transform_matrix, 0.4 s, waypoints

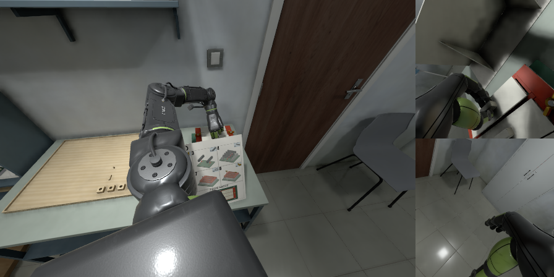R 330 -378 1211, 0 0 -100, 100 1 0, 96, tips 15 -12 123, 21 106 124, 4 106 125, -13 107 122, -28 104 102. L 326 579 914, 26 -2 -97, 32 94 6, 7, tips 15 -37 124, 23 -59 125, 7 -59 126, -10 -43 56, -22 -41 51. Base. Head 66 43. Camera 54 77 1433, 30 67 -68, 91 -41 0
right matrix: -0.008 1.000 0.003 0.330 1.000 0.008 0.000 -0.378 0.000 0.003 -1.000 1.211; gripper: 0.096; thumb: 0.015 -0.012 0.123; index: 0.021 0.106 0.124; middle: 0.004 0.106 0.125; ring: -0.013 0.107 0.122; little: -0.028 0.104 0.102
left matrix: -0.912 0.322 0.256 0.326 0.327 0.945 -0.025 0.579 -0.250 0.061 -0.966 0.914; gripper: 0.007; thumb: 0.015 -0.037 0.124; index: 0.023 -0.059 0.125; middle: 0.007 -0.059 0.126; ring: -0.010 -0.043 0.056; little: -0.022 -0.041 0.051
base: 0.000 0.000 0.000
head: 1.150 0.752

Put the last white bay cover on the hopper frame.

right matrix: -0.008 1.000 0.003 0.331 1.000 0.008 0.000 -0.378 0.000 0.003 -1.000 1.211
left matrix: -0.912 0.322 0.255 0.326 0.327 0.945 -0.024 0.576 -0.249 0.061 -0.967 0.909; gripper: 0.000; thumb: 0.015 -0.051 0.119; index: 0.022 -0.051 0.122; middle: 0.005 -0.051 0.122; little: -0.021 -0.041 0.051
